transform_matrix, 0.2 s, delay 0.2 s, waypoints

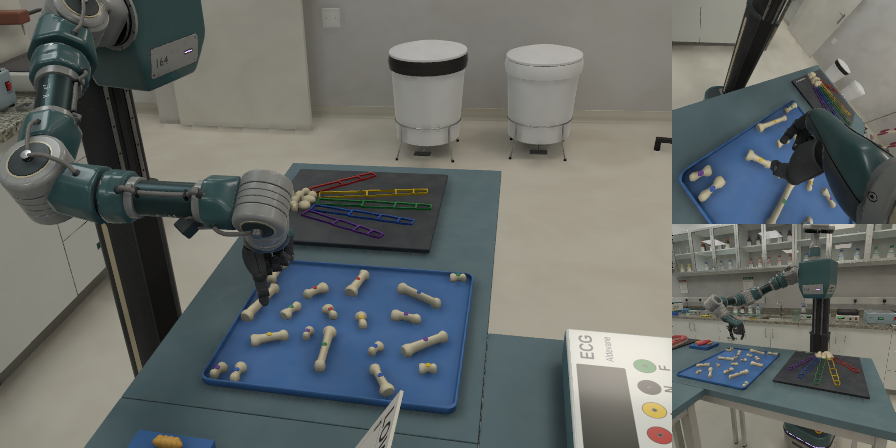R 470 -269 105, -1 0 -100, -61 79 1, 17, tips 15 24 124, 15 69 126, 6 44 74, -10 40 66, -22 39 59. Base. Camera 1037 -984 687, -45 76 -47, 87 48 -6
matrix: -0.794 -0.608 -0.010 0.470 -0.608 0.794 0.004 -0.269 0.006 0.010 -1.000 0.105; gripper: 0.017; thumb: 0.015 0.024 0.124; index: 0.015 0.069 0.126; middle: 0.006 0.044 0.074; ring: -0.010 0.040 0.066; little: -0.022 0.039 0.059
base: 0.000 0.000 0.000

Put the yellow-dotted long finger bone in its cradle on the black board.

matrix: -0.794 -0.608 -0.010 0.470 -0.608 0.794 0.003 -0.270 0.006 0.009 -1.000 0.055; thumb: 0.016 0.024 0.125; ring: -0.011 0.040 0.066; little: -0.021 0.039 0.059
base: 0.000 -0.001 0.000
